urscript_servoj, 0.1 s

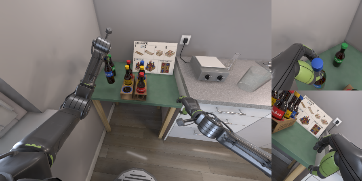R joints 21 59 -45 127 -1 -53 66, 487 -218 133, 47 6 -88, 88 11 47, 44, tips 15 17 124, 24 76 125, 6 76 125, -10 40 66, -22 39 60. L joints 62 12 -19 72 -10 -93 91, 709 279 293, 56 -15 -82, -26 -97 0, 18, tips 15 -29 124, 23 -61 125, 7 -64 125, -10 -42 56, -22 -42 51. Torso joints 455. Base. Head 6 45. Camera 106 8 626, 70 8 -71, 11 -99 0
servoj([0.3714, 1.0250, -0.7803, 2.2200, -0.0103, -0.9288, 1.1453]) # right
rq_move(139) # right
set_thumb([0.015, 0.017, 0.124]) # right
set_index([0.024, 0.076, 0.125]) # right
set_middle([0.006, 0.076, 0.125]) # right
set_ring([-0.010, 0.040, 0.066]) # right
set_little([-0.022, 0.039, 0.060]) # right
servoj([1.0743, 0.2034, -0.3380, 1.2508, -0.1710, -1.6229, 1.5804]) # left
rq_move(207) # left
set_thumb([0.015, -0.029, 0.124]) # left
set_index([0.023, -0.061, 0.125]) # left
set_middle([0.007, -0.064, 0.125]) # left
set_ring([-0.010, -0.042, 0.056]) # left
set_little([-0.022, -0.042, 0.051]) # left
set_torso([0.455])
set_base([0.000, 0.000, 0.0000])
set_head([0.1060, 0.7839])

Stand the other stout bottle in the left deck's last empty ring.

servoj([0.3679, 1.0248, -0.7803, 2.2182, -0.0151, -0.9255, 1.1477]) # right
set_little([-0.021, 0.039, 0.060]) # right
servoj([1.0585, 0.1303, -0.3918, 1.3152, -0.2327, -1.7311, 1.6525]) # left
rq_move(246) # left
set_thumb([0.017, -0.048, 0.118]) # left
set_index([0.022, -0.051, 0.122]) # left
set_middle([0.006, -0.054, 0.121]) # left
set_ring([-0.011, -0.043, 0.056]) # left
set_torso([0.456])
